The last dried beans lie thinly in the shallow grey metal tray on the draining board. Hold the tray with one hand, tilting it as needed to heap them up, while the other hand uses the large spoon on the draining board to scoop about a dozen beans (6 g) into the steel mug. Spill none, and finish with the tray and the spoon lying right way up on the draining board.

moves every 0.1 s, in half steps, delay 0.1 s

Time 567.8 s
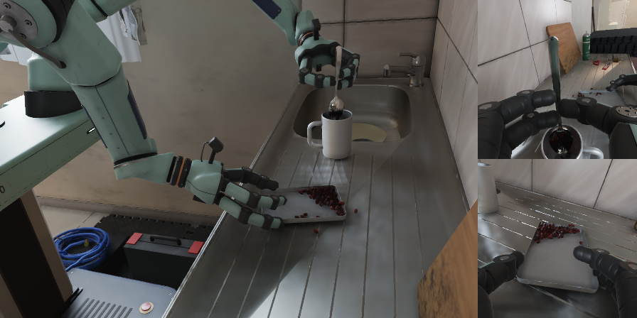C528 R500614415591541500504490401086t500440676i515532676m485565678e426506375 L543575467516528405401505485000t500511659i515489661m485492660e457496535

hold
hold
hold
hold
hold
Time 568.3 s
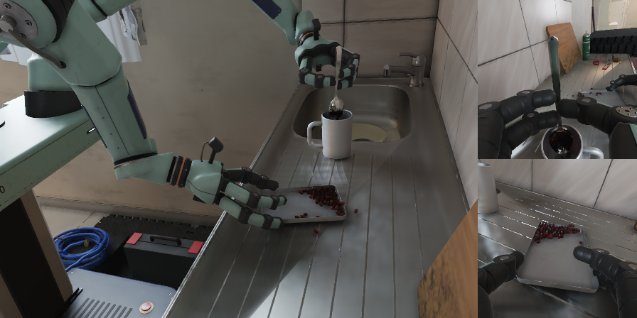C528 R500614415591541500504490401086t500440676i515532676m485565678e426506375 L543575467516528405401505485000t500511659i515489661m485492660e457496535

hold
hold
hold
hold
hold
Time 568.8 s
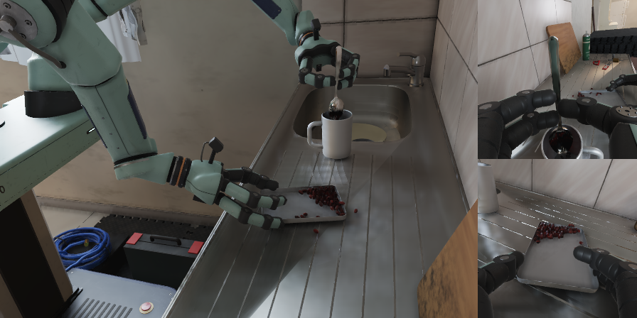C528 R500614415591541500504490401086t500440676i515532676m485565678e426506375 L543575467516528405401505485000t500511659i515489661m485492660e457496535

hold
hold
hold
hold
hold
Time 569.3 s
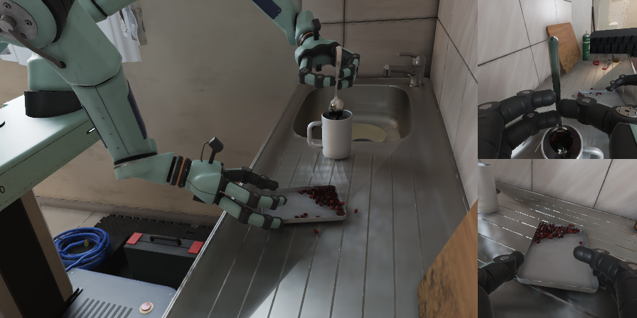C528 R500614415591541500504490401086t500440676i515532676m485565678e426506375 L543575467516528405401505485000t500511659i515489661m485492660e457496535

hold
hold
hold
hold
hold
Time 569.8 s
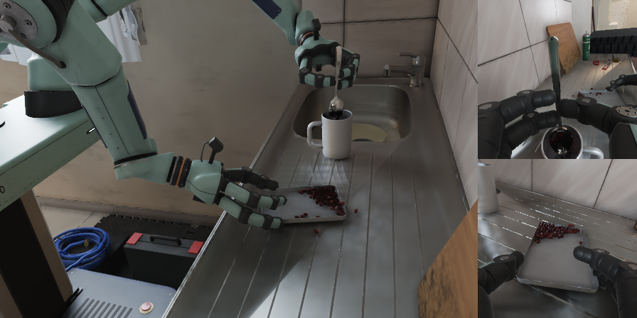C528 R500614415591541500504490401086t500440676i515532676m485565678e426506375 L543575467516528405401505485000t500511659i515489661m485492660e457496535

hold
hold
hold
hold
hold
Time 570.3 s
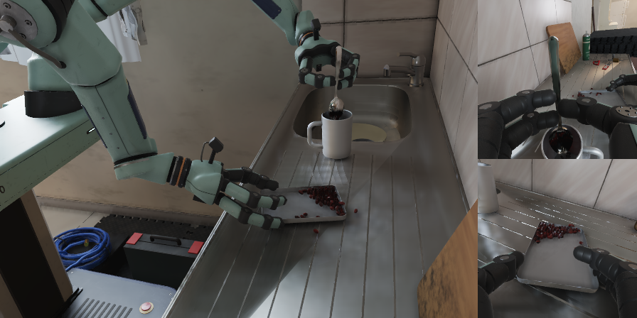C528 R500614415591541500504490401086t500440676i515532676m485565678e426506375 L543575467516528405401505485000t500511659i515489661m485492660e457496535

hold
hold
hold
hold
hold
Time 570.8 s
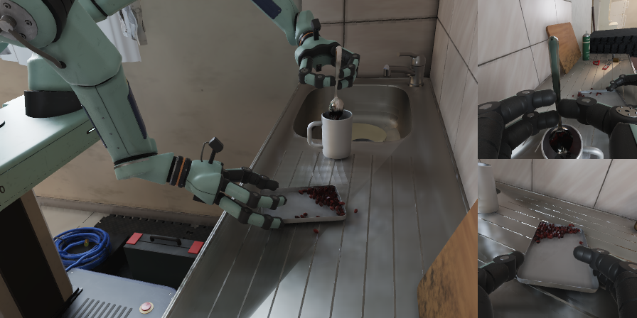C528 R500614415591541500504490401086t500440676i515532676m485565678e426506375 L543575467516528405401505485000t500511659i515489661m485492660e457496535

hold
hold
hold
hold
hold
